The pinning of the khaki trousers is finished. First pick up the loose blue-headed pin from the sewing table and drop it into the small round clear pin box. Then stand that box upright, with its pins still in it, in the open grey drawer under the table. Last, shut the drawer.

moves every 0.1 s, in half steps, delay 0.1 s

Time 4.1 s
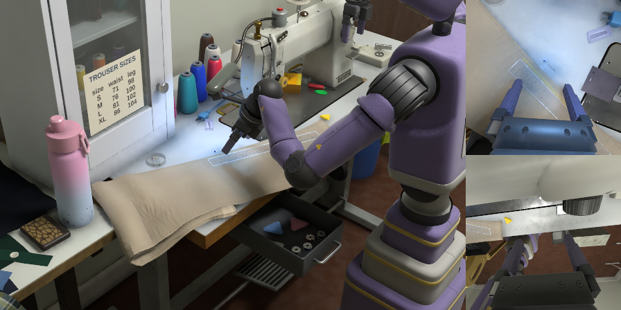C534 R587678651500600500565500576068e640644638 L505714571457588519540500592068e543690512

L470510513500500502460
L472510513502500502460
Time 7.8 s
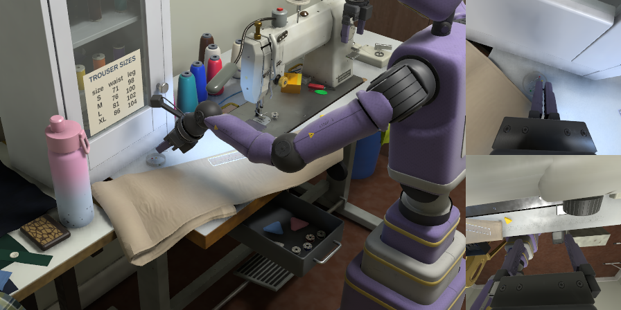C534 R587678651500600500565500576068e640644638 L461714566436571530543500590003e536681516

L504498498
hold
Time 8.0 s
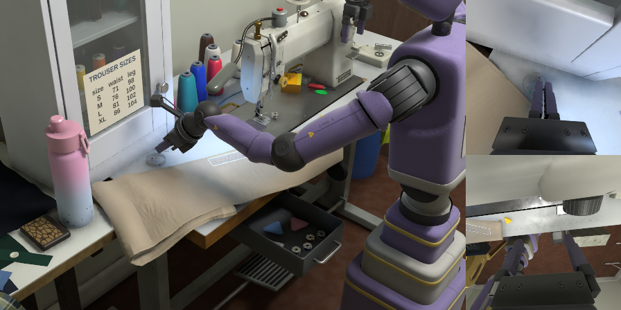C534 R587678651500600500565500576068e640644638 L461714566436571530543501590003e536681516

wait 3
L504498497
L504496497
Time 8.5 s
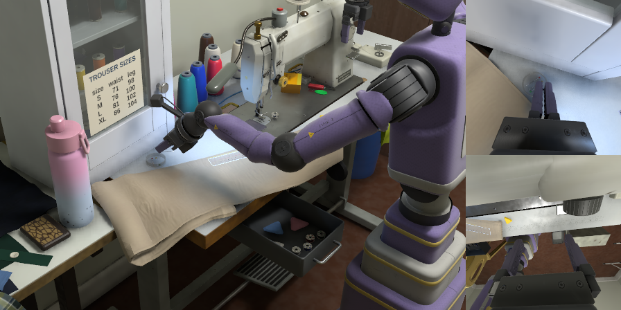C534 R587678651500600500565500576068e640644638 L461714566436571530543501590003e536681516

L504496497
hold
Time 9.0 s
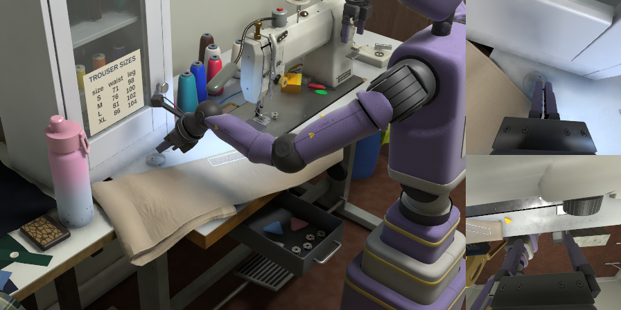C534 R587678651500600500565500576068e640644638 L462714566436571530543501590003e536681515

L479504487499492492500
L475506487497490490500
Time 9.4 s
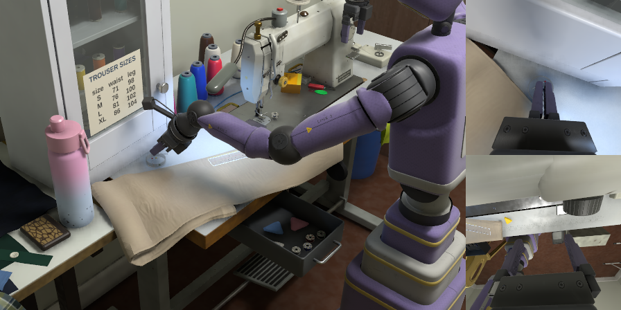C534 R587678651500600500565500576068e640644638 L457715564439574526538499592000e534678520

L499506494
L504502497500498500500
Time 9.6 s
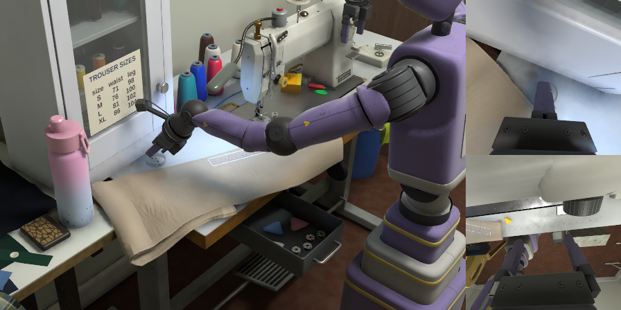C534 R587678651500600500565500576068e640644638 L455717563440576524536499593000e533675523

hold
hold
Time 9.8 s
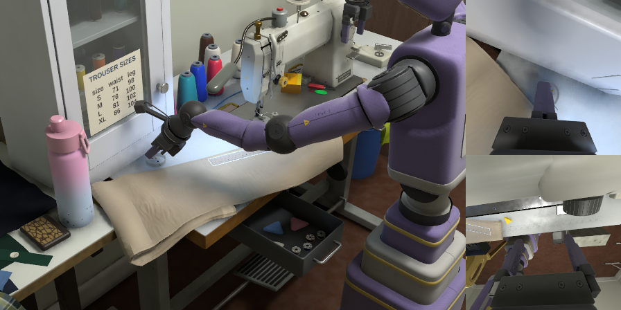C534 R587678651500600500565500576068e640644638 L455717563440577523536499593000e533675524

L508492499500506500520
L512486499500512500500
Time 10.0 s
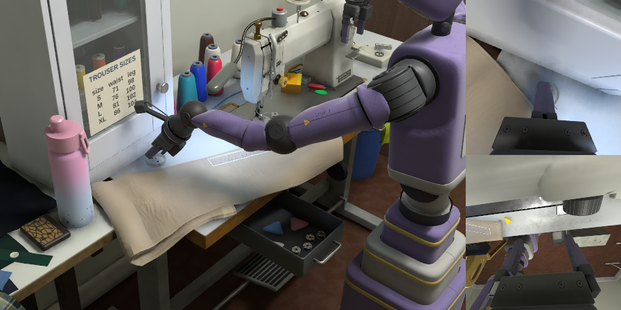C534 R587678651500600500565500576068e640644638 L455717563440577523535500594000e533675524

L516486500500514502500
L516488500500516502500
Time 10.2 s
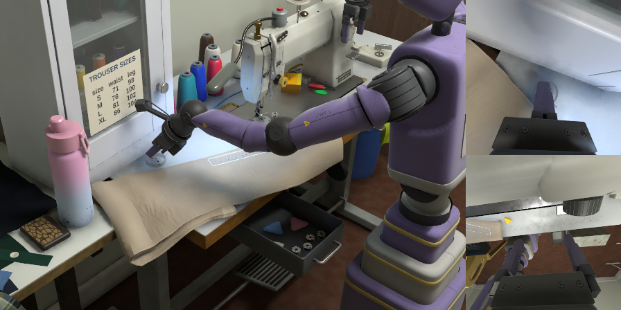C534 R587678651500600500565500576068e640644638 L456716563441577526539500592000e533676522

L518492502500518500500
L518496502500518500500
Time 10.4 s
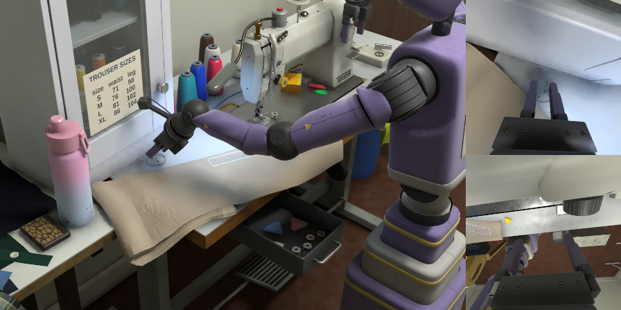C534 R587678651500600500565500576068e640644638 L457715563442576529545500589020e533677520

L518498502502518500500
L520498502502518500500
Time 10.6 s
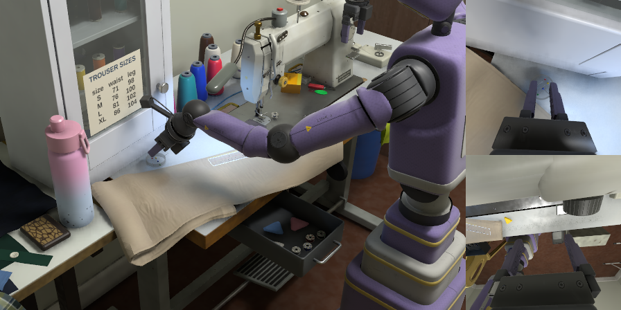C534 R587678651500600500565500576068e640644638 L459715564444576533551500586020e533677518

L520498502500518502500
L518498502500518502500
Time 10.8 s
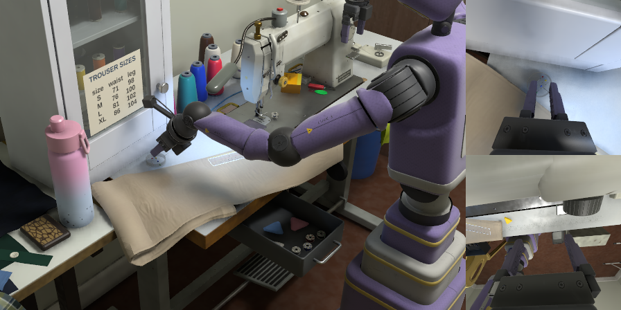C534 R587678651500600500565500576068e640644638 L461715564447576537557500582020e534678516

L518498502502518500500
L518500502502516500500
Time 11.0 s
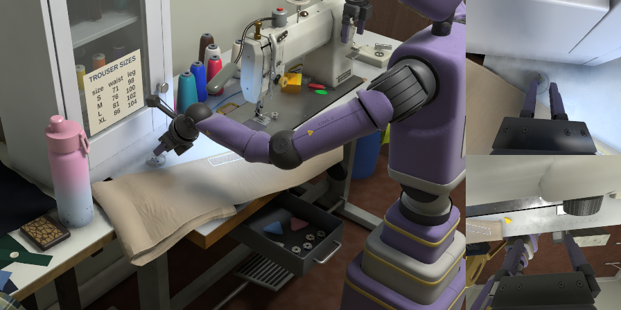C534 R587678651500600500565500576068e640644638 L462715564449576541563500578020e534679514

L514506502500512500500
L510510501500510500500
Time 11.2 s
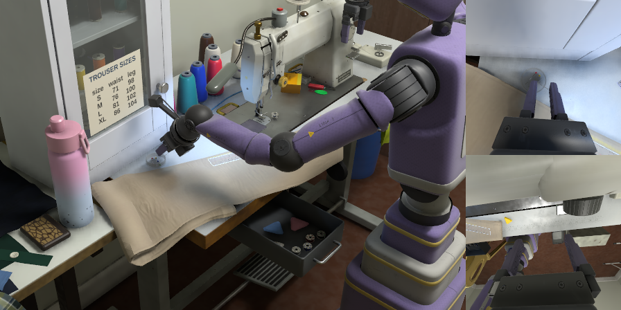C534 R587678651500600500565500576068e640644638 L464715565451575544567500574020e535679513

L508510499500506500500
L506506499500504500500
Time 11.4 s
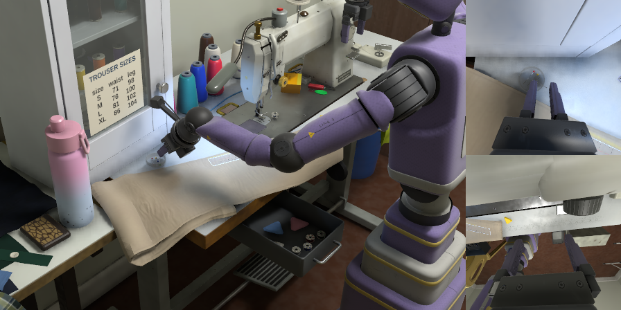C534 R587678651500600500565500576068e640644638 L465716565453575546570500571020e535679513

L506502499
hold
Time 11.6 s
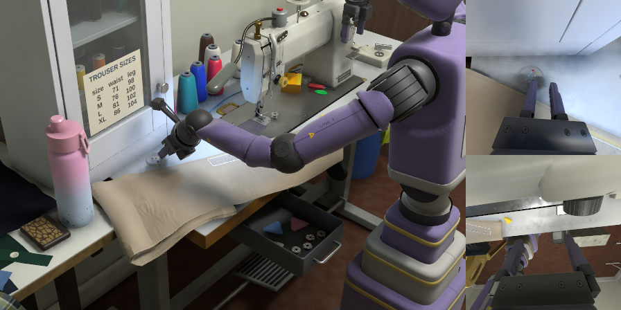C534 R587678651500600500565500576068e640644638 L465717565454575547571500570020e535679513

hold
hold
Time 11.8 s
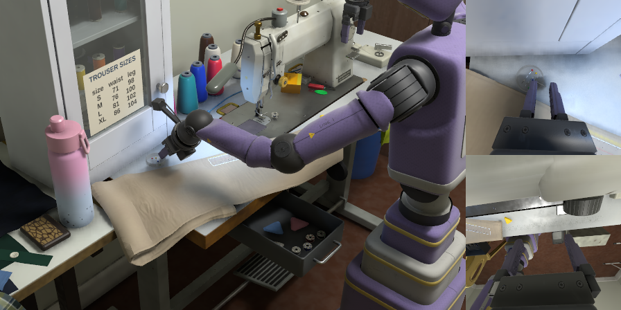C534 R587678651500600500565500576068e640644638 L465717565454575547572500570020e535680513

L499498494
L497498492
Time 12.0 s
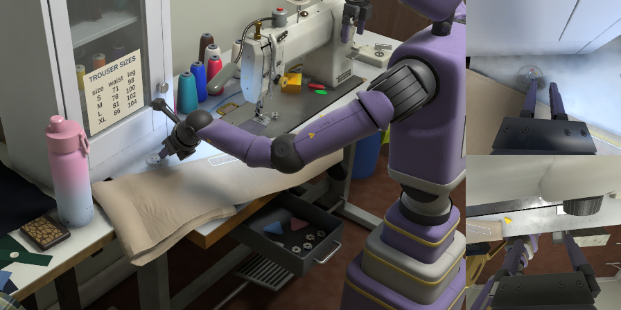C534 R587678651500600500565500576068e640644638 L465717565454575547572500570020e535680513

L495498491500498500500
L491496493
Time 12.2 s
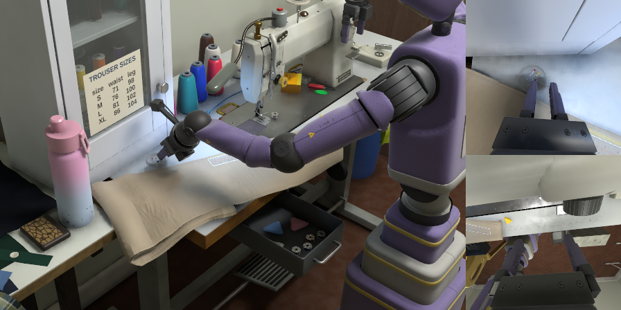C534 R587678651500600500565500576068e640644638 L464718564454576547571500570020e535679513

L491496493
L493498493
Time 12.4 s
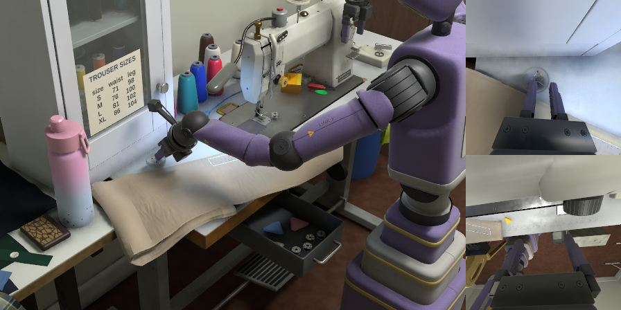C534 R587678651500600500565500576068e640644638 L463717564454576547571500570020e534679514

L495498495
L498498498500500500514
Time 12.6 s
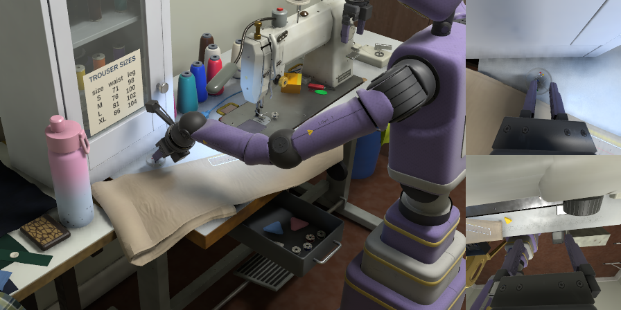C534 R587678651500600500565500576068e640644638 L461718563454576547571500570020e534678514

hold
hold
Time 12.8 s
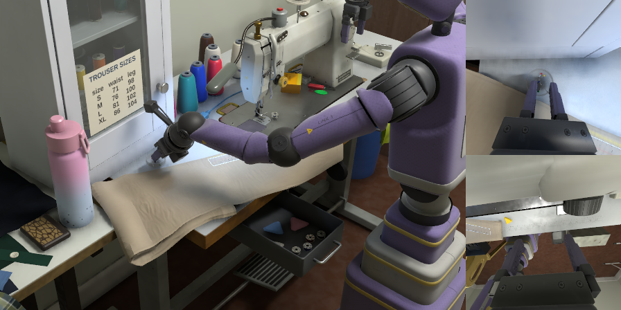C534 R587678651500600500565500576068e640644638 L461718563454576547571500570021e533677515

hold
L502496496500500500507
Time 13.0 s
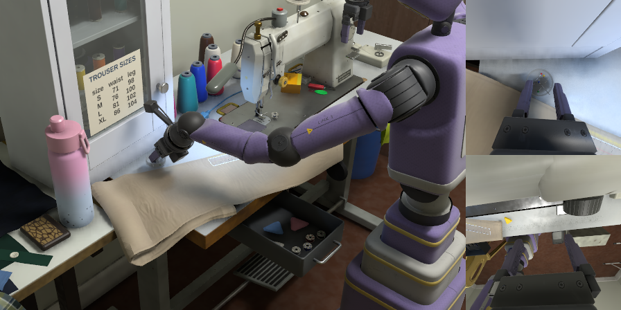C534 R587678651500600500565500576068e640644638 L461718563454576547571500570034e533677515

L502496498500494498500
L500496498498488498507
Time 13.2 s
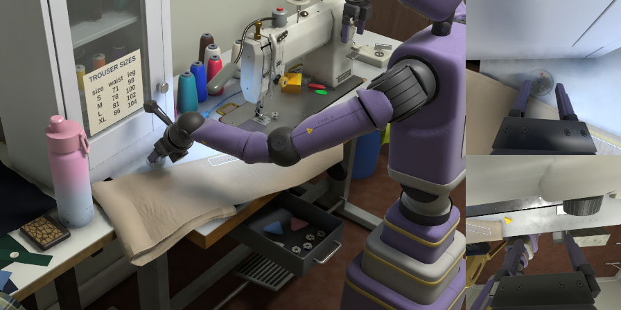C534 R587678651500600500565500576068e640644638 L461717563454576546571500571041e533677515

L500496498496484498500
L500496498497484496508
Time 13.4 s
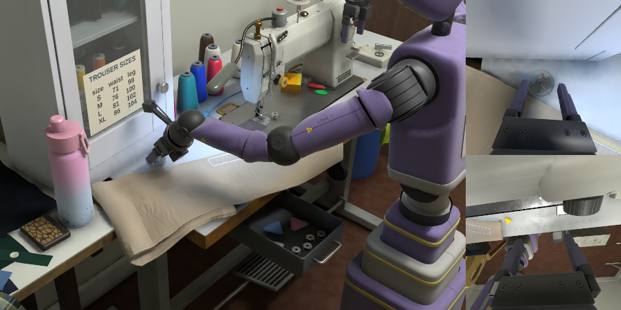C534 R587678651500600500565500576068e640644638 L460717563452577543567500574048e533677516

L500496498497484496500
L500496498497484496505
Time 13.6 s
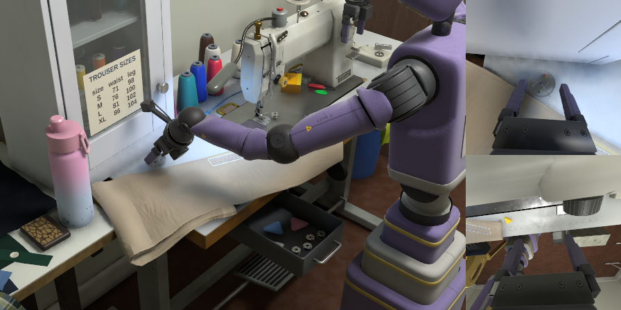C534 R587678651500600500565500576068e640644638 L460717563451578539562500578056e533677517

L502498498498486496500
L502498498498490498500
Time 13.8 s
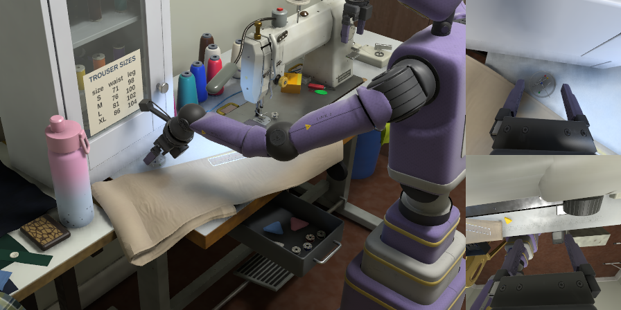C534 R587678651500600500565500576068e640644638 L459717563450580535557499582061e533676518

L502498498498494500500
L504498498498496500500
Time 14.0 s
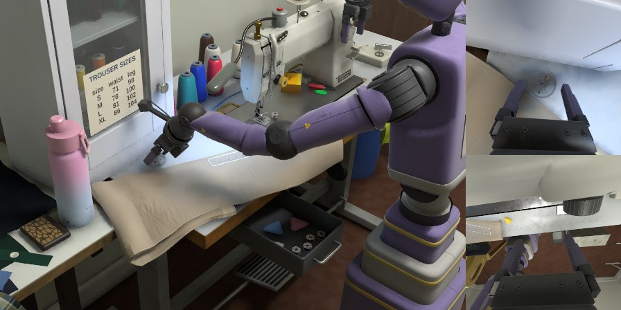C534 R587678651500600500565500576068e640644638 L459717563450580533554500584061e533676519

hold
hold
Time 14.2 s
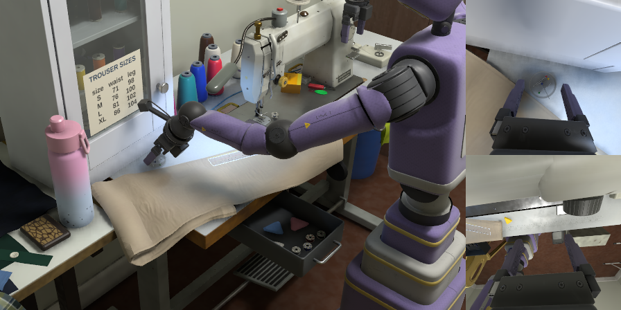C534 R587678651500600500565500576068e640644638 L459717563450580532553500585061e533676520

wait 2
L502504498
L502510500500502498497
